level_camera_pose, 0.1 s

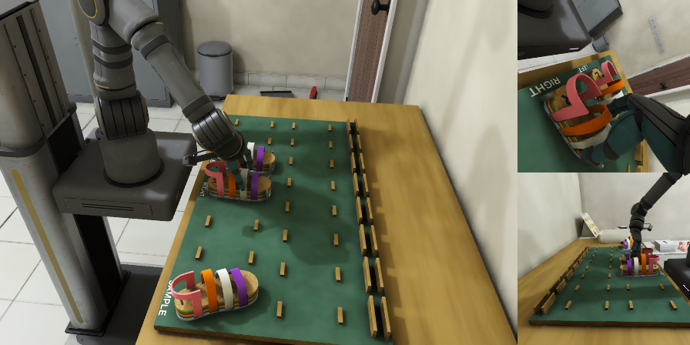R -27 583 747, 28 96 -4, 11 0 99, 59, tips 13 3 104, 18 75 105, 3 75 105. Base. Camera 650, 1 61 79, 100 -1 0
R493646437528596496511500599059t500500500i500500500m500500500 B500500500

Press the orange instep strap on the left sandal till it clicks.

R493642437528596496511500599059i501501500m501501500
